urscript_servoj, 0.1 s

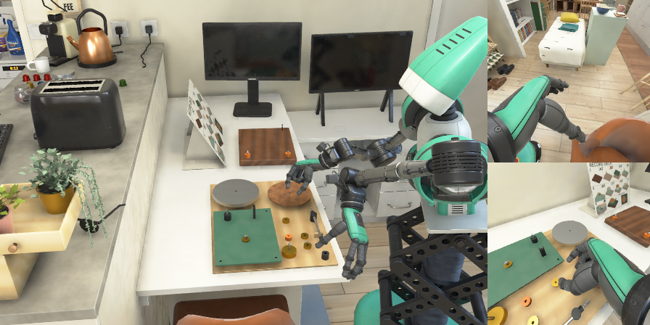R joints 35 26 -47 127 -2 -91 102, 497 -29 133, 35 47 -81, 80 -60 0, 23, tips 15 20 124, 16 73 125, 6 44 74, -10 40 66, -22 39 60. L joints 0 126 1 144 -103 96 24, 347 412 215, 50 36 -79, 65 -76 7, 96, tips 15 12 123, 21 -106 124, 4 -106 125, -13 -107 122, -28 -104 102. Torso joints 205. Base. Camera 359 1374 1034, 19 -85 -49, -98 -21 -2
servoj([0.6120, 0.4451, -0.8264, 2.2097, -0.0343, -1.5944, 1.7757]) # right
rq_move(194) # right
set_thumb([0.015, 0.020, 0.124]) # right
set_index([0.016, 0.073, 0.125]) # right
set_middle([0.006, 0.044, 0.074]) # right
set_ring([-0.010, 0.040, 0.066]) # right
set_little([-0.022, 0.039, 0.060]) # right
servoj([0.0027, 2.1949, 0.0156, 2.5080, -1.7892, 1.6801, 0.4233]) # left
rq_move(0) # left
set_thumb([0.015, 0.012, 0.123]) # left
set_index([0.021, -0.106, 0.124]) # left
set_middle([0.004, -0.106, 0.125]) # left
set_ring([-0.013, -0.107, 0.122]) # left
set_little([-0.028, -0.104, 0.102]) # left
set_torso([0.205])
set_base([0.000, 0.000, 0.0000])

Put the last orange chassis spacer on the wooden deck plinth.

servoj([0.6254, 0.3028, -0.9498, 2.1119, -0.1903, -1.6327, 1.8640]) # right
set_middle([0.006, 0.044, 0.075]) # right
set_ring([-0.010, 0.040, 0.067]) # right
set_little([-0.021, 0.039, 0.060]) # right
servoj([0.0038, 2.1944, 0.0146, 2.5083, -1.7896, 1.6794, 0.4228]) # left
set_base([0.000, 0.000, -0.0001])
